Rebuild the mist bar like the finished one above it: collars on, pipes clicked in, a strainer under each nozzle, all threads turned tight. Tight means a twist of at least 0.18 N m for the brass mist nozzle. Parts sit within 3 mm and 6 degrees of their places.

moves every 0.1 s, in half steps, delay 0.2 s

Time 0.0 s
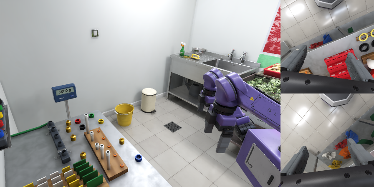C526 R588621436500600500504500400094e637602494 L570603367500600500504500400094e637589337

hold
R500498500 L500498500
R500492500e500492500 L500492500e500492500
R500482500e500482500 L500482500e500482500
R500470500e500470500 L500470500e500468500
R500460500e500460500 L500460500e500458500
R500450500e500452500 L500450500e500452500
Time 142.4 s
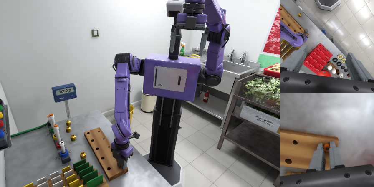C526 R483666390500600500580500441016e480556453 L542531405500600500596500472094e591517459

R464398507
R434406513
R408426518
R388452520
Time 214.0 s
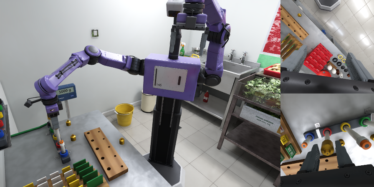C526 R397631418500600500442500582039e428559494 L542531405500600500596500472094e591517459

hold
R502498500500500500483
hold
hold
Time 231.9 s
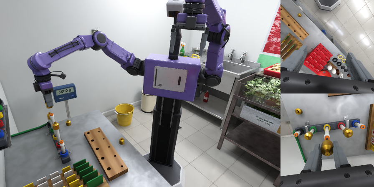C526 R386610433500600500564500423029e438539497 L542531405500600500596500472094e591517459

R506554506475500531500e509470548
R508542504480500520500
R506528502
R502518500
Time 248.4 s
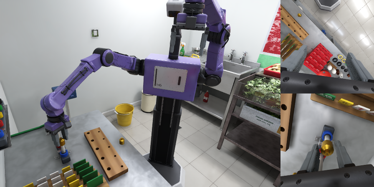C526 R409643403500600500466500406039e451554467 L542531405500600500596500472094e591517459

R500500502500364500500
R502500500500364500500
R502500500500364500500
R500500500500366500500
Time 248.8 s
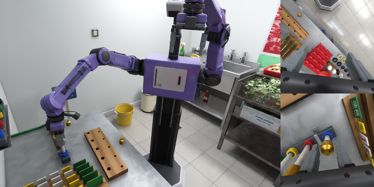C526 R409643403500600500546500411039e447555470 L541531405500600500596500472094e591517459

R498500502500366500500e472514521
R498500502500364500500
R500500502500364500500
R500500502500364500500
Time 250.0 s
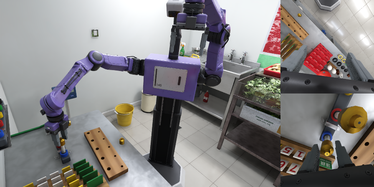C526 R408643403500600500522500597039e436563478 L541531405500600500596500472094e591517459

R502500500500364500500
R500498500498372500500
R500500500498410500500
R500500500500454500500
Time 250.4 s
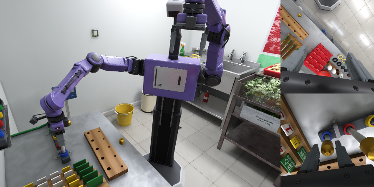C526 R408643403500600500445500583039e434566479 L542531405500600500596500472094e591517459

R500500500500486500500
hold
hold
R500498500500500500483
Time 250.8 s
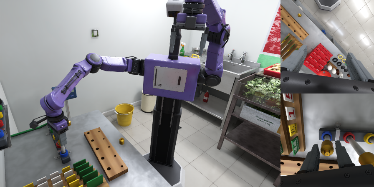C526 R408643403500600500422500563039e433567480 L541531405500600500596500472094e591517459

hold
hold
R500500500
R500500500500508500500
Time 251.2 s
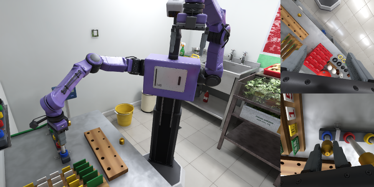C526 R408643403500600500422500563029e433567480 L542531405500600500596500472094e591517459

R500500500500546500500e500500500
R500500500500590500490
R500500502500622500500
R500500502500632500500
R502500502500634500500
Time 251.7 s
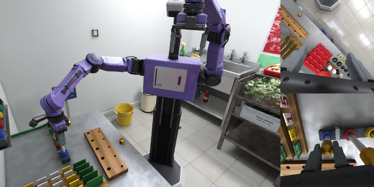C526 R408643403500600500438500579029e433567480 L542531405500600500596500472094e591517459

R502500502500636500500
R502500502500636500500e512484492
R502500502500636500500
R502500502500636500500
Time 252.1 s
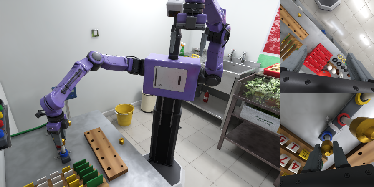C526 R408643403500600500513500599029e435563479 L542531405500600500596500472094e591517459

R502500500500636500500
R502500500500636500500
R502500500500636500500
R502500500500636500500e518486486
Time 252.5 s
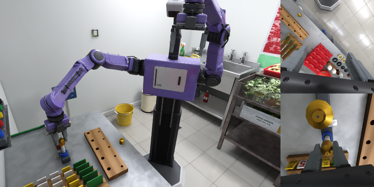C526 R408643403500600500581500558029e438560477 L541531405500600500596500472094e591517459

R502500500500636500500
R502500500500636500500
R502500500500636500500
R502500498500636500500
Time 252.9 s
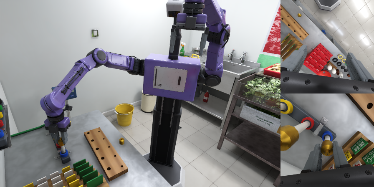C526 R408644403500600500598500481029e441557474 L541531405500600500596500472094e591517459

R502500498502636500500
R500500498500636500500
R500500498500636500500e522496484
R500500498500636500500
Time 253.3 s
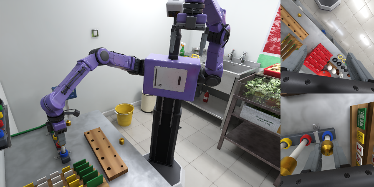C526 R409644403500600500554500416029e446555471 L541531405500600500596500472094e591517459

R500500498500636500500
R498500498500636500500
R498500498500636502500
R498500498502636502500
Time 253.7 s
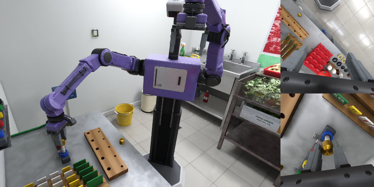C526 R409644403500600500475500403029e450555468 L542531405500600500596500472094e591517459

R498500500502636502500
R498498500500636500500
R498498500500630500500
R498498500500592500500
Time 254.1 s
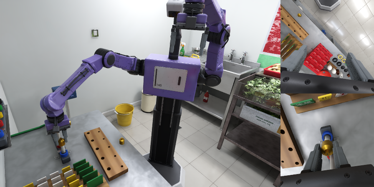C526 R409644403500600500413500451029e454555464 L542531405500600500596500472094e591517459

hold
hold
R500498500500502500500
hold
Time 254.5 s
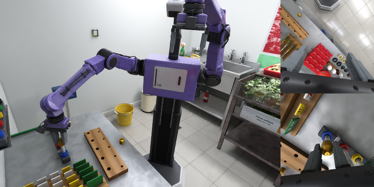C526 R408644403500600500400500509029e457555462 L542531405500600500596500472094e591517459

R500498500500500500510
hold
hold
hold
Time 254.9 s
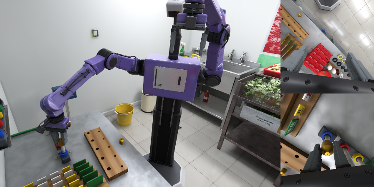C526 R408644403500600500401500510039e457555462 L542531405500600500596500472094e591517459

R500500500500492500500
R500500500500454500500
R500500500500412500500
R502500500500380500500
R502500500500368500500e474496519
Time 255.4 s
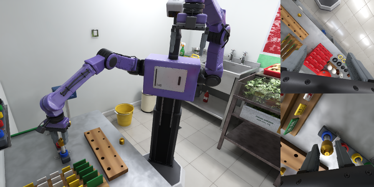C526 R408644403500600500400500503039e457555463 L542531405500600500596500472094e591517459

R502500502500364500500
R502500502500364500500
R502500502500364500500
R502500500500364500500
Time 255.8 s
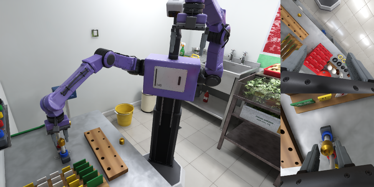C526 R408644403500600500424500434039e453554465 L542531405500600500596500472094e591517459

R500500502500364500500
R500500502500364500500
R500500502500364500500
R500500502500364500500
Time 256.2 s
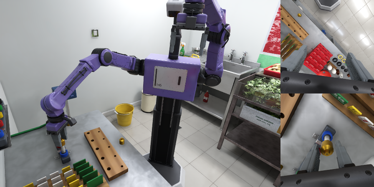C526 R409644403500600500496500400039e449554468 L542531405500600500596500472094e591517459

R500500502502364500500e472512521
R500500502502364500500
R500500500500364500500
R500500500500364500500
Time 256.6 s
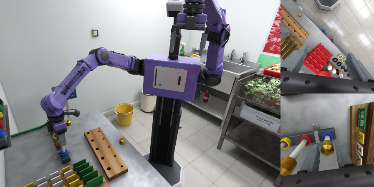C526 R409644403500600500570500429039e445556472 L542531405500600500596500472094e591517459

R500500500500364500500
R500500502500364500500
R498500502500364500500
R500500500500364500500e478520518
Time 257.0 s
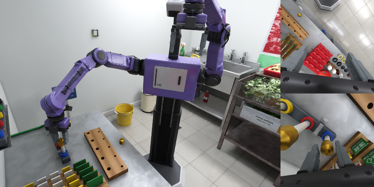C526 R409644403500600500600500502039e440558475 L541531405500600500596500472094e591517459

R500500500500364500500
R498500498500364500500
R498498498500364500500
R500500498500364500500
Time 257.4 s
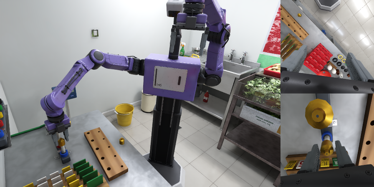C526 R408644403500600500567500574039e437561477 L542531405500600500596500472094e591517459

R500500500500366500500
R500500500500364500500
R500500498500364500500e488522510
R500500498500372500500
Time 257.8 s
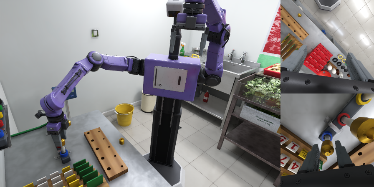C526 R408644403500600500492500600039e435564479 L542531405500600500596500472094e591517459

R500500498500410500500
R500498500500454500500
hold
hold
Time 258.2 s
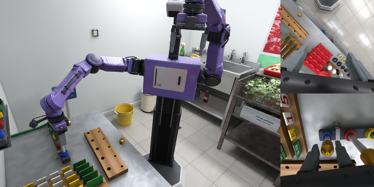C526 R408644403500600500427500568039e433568480 L541531405500600500596500472094e591517459

R502500500
R502500500500500500483
hold
R500500500
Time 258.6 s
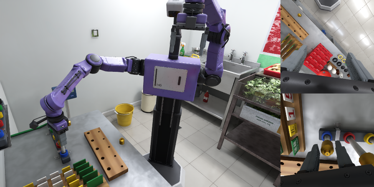C526 R408644403500600500423500563039e433568480 L542531405500600500596500472094e591517459

hold
R500500500500508500500
R500500500500544500490
R500500500500588500500
R500500502500620500500
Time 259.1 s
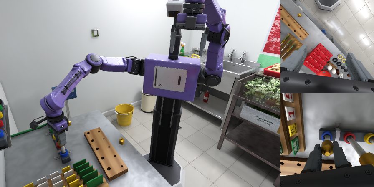C526 R408644403500600500423500564029e433568480 L542531405500600500596500472094e591517459

R500500502500632500500e508484496
R500500502500634500500
R500500502500636500500
R502500502500636500500
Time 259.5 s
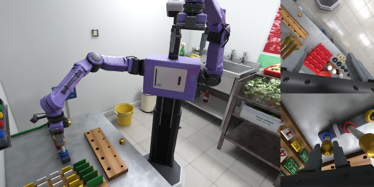C526 R408644403500600500473500596029e434565479 L542531405500600500596500472094e591517459

R502500502500636500500
R502500500500634500500
R502500500500634500500e514486488
R502500500500634500500
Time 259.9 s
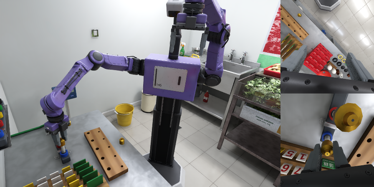C526 R408644403500600500551500586029e436562478 L541531405500600500596500472094e591517459

R502500500500636500500
R502500500500636500500
R502500500502636500500
R502500500502634500500
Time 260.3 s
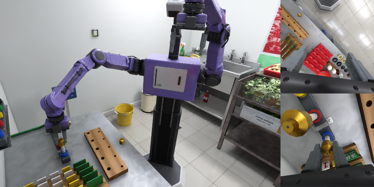C526 R408644403500600499597500523029e439559476 L541531405500600500596500472094e591517459

R502500500500634500500
R502500500500634500500e520490484
R502500498500636500500
R500500498500636500500
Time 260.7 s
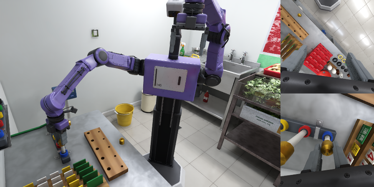C526 R409644403500600500584500446029e443556472 L541531405500600500596500472094e591517459

R500500498500636500500
R500500498500634500500
R500500498500634500500
R500500498500634500500
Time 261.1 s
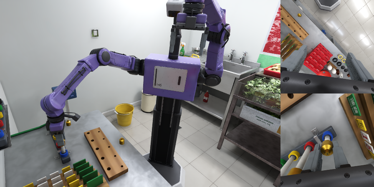C526 R409644403500600500518500402029e447555469 L541531405500600500596500472094e591517459

R498500498500636502500
R498500498500636502500
R498500500500628502500
R498500500500590500500
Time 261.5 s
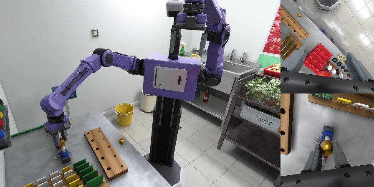C526 R409644403501600500442500419029e452555466 L541531405500600500596500472094e591517459

R498500500500548500500
hold
hold
hold
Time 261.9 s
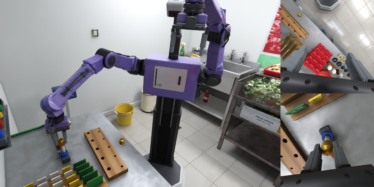C526 R409644403500600500407500463029e455555464 L542531405500600500596500472094e591517459

R500500498500502500521
hold
R500500500
hold
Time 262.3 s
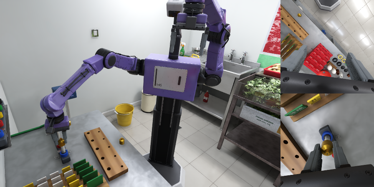C526 R409644403500600500406500465040e455555464 L542531405500600500596500472094e591517459

R500494502
R500468500e498484510
R502440502e500468518
R508414514500492500500
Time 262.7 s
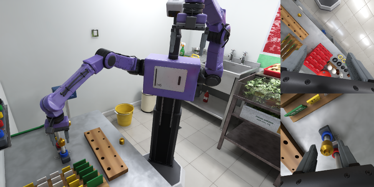C526 R408644403500600500406500466050e455555464 L541531405500600500596500472094e591517459

R517408532500482500500
R531440561500470500500
R546482587500462500500
R554520605502456500500
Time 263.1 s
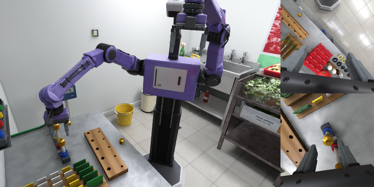C526 R409632405500600500408500462050e456546468 L541531404500600500596500472094e591517459

R554534609502454500500
R550540613502454500500
R542542613502456498500e493454566
R522544616500456498500e479468566
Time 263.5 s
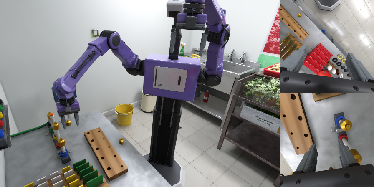C526 R418632420499600500419499441050e460532478 L542531405500600500596500472094e591517459

R500546614500456498500e465484565
R472550611500456500500e453498561
R452550603502456500500e443512557
R434548595502456500500
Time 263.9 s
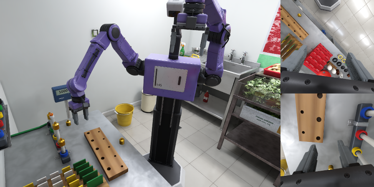C526 R422639440500600499438499421050e457526490 L542531405500600500596500472094e591517459

R424546588502456500500
R414544580500456500500
R407542574500456500500
R401540568500456502500
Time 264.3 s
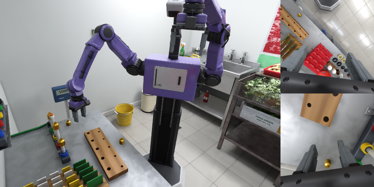C526 R412647457500600500461500408050e446529500 L541531405500600500596500472094e591517459

R401538562502456502500e439558555
R409534554502456502500e447558551
R425528544500460500500
R453516527500472500500
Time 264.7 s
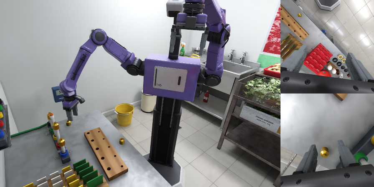C526 R396655469500600500487500401050e435537509 L541531405500600500596500472094e591517459

hold
R494500502
hold
R500498498500500502500
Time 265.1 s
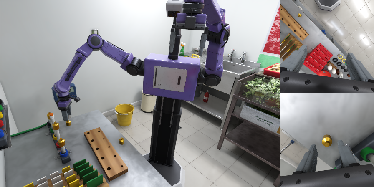C526 R385658475501600500506500400050e429545516 L541531405500600500596500472094e591517459

hold
R500500500
hold
R502504500
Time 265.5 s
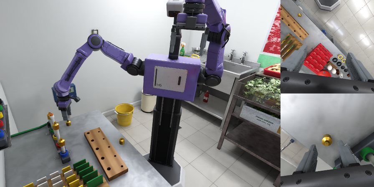C526 R385658475500600500506500400050e430544515 L542531405500600500596500472094e591517459

R500526500
R500550500
R498564500
R498560502
